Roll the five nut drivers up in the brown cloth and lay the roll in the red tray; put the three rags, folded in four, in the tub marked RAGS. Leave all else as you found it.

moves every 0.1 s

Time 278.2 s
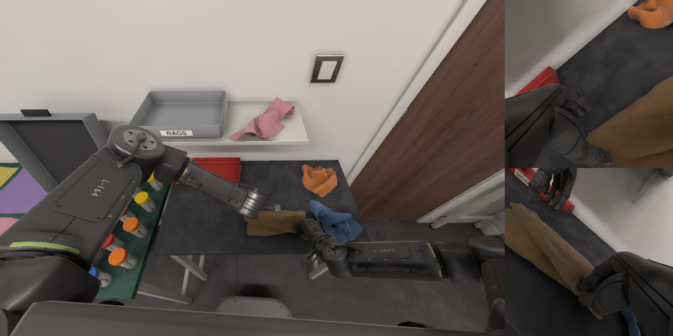C551 R546669318486597520485478596000t513537603i518547605m503545604r490541602l477543592e614586272 L505659336508599487505486401060t512497605i518424606m503424605r489425602l477424591e442567318

Ll501500500
hold
Ll500501501
hold
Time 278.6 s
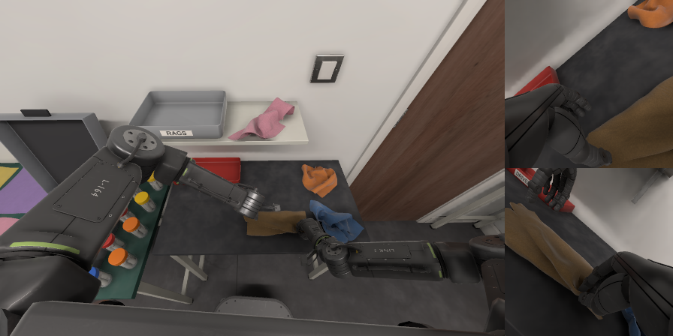C551 R546669318486597520485478596000t513537603i518546605m503545604r490541602l477543592e614586272 L505659336508599487505486401060t512497605i518424606m503424605r489424602l478424591e442567318

Ll499499500
hold
hold
hold
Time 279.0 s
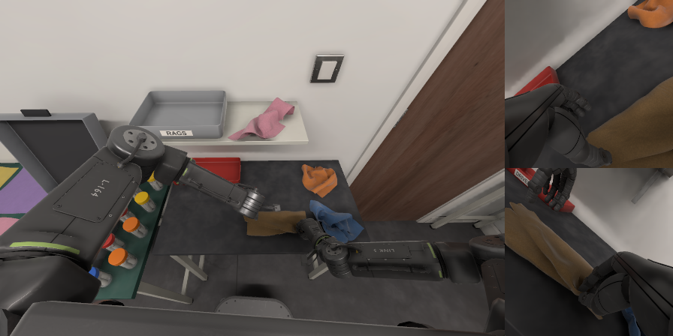C551 R546669318486597520485478596000t513537603i518546605m503545604r490541602l477543592e614586272 L505659336508599487505486401060t512497605i518424606m503424605r489424602l477423591e442567318

hold
hold
hold
hold
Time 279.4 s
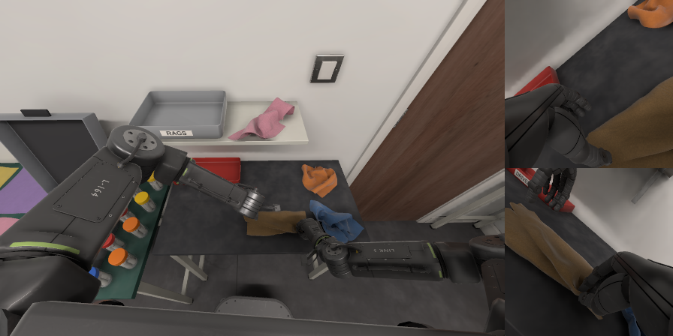C551 R546669318486597520485478596000t513537603i518546605m503545604r490541602l477543592e614586272 L505659336508599487505486401060t512497605i518424606m503424605r489424602l477423591e442567318

hold
hold
hold
hold
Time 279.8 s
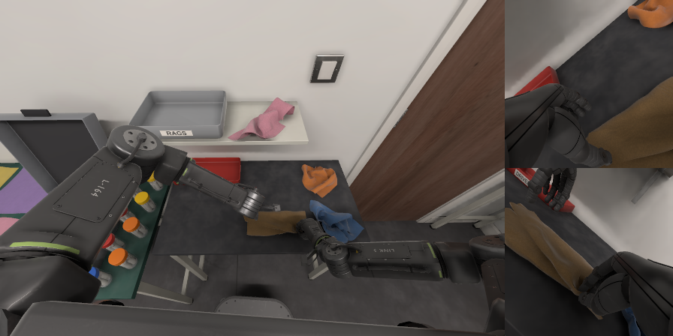C551 R546669318486597520485478596000t513537603i518546605m503545604r490541602l477543592e614586272 L505659336508599487505486401060t512497605i518424606m503424605r489424602l477423591e442567318

hold
hold
hold
hold
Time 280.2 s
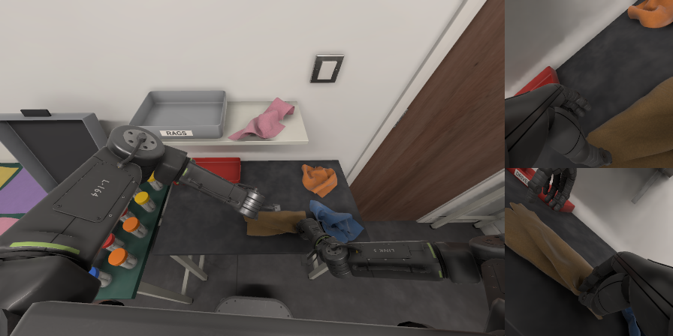C551 R546669318486597520485478596000t513537603i518546605m503545604r490541602l477543592e614586272 L505659336508599487505486401060t512497605i518424606m503424605r489424602l477423591e442567318

hold
hold
hold
L503504495500503501500e501508498
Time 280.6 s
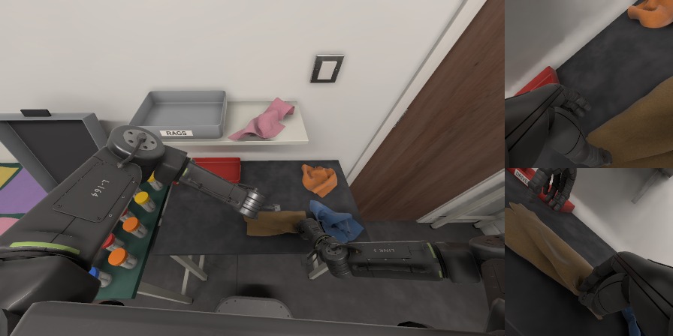C551 R546669318486597520485478596000t513537603i518546605m503545604r490541602l477543592e614586272 L505659336508599487505486401060t512497605i518424606m503424605r489424602l477423591e442567318

L506509492500505502500e501516496
L507511490500507502500e502519495
L505510489500507502500e500517495
L503508489500506501500e500513496
